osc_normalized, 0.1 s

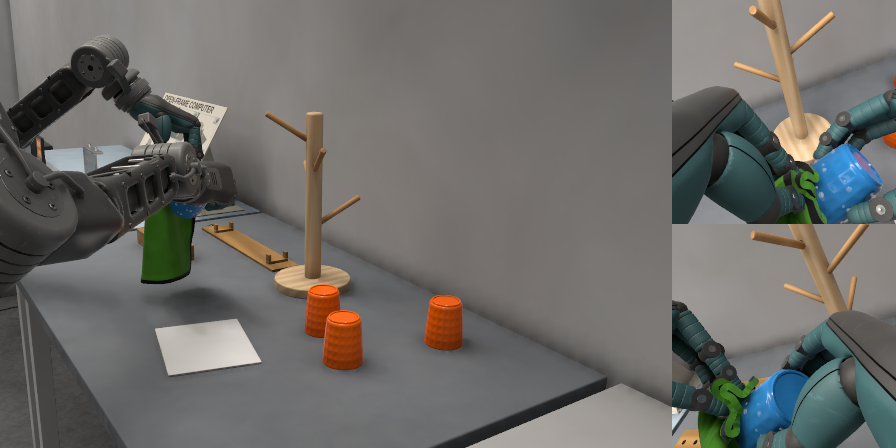R 448 -52 999, 4 88 -47, 100 -4 1, 44, tips 15 17 125, 21 77 126, 4 76 126, -13 68 122. L 454 -2 1022, -1 -34 -94, -100 5 -1, 3, tips 16 -32 124, 22 -50 126, 4 -49 125, -12 -47 122. Base. Camera 7 -1094 1262, 55 79 -27, 82 -56 2

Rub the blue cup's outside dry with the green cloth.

[-0.004, -0.002, 0.002, -0.010, -0.245, 0.126, 0.39, 0.000, 0.000, 0.000, 0.000, 0.000, 0.000, 0.000, 0.000, 0.000, 0.000, 0.000, 0.000, 0.000, 0.000, 0.000, 0.000, 0.000, 0.000, 1.00, 0.000, 0.000, 0.000, 0.000, 0.000, 0.000, 0.000, 0.000, 0.000, 0.000, 0.000, 0.000, 0.000, 0.000, 0.000]
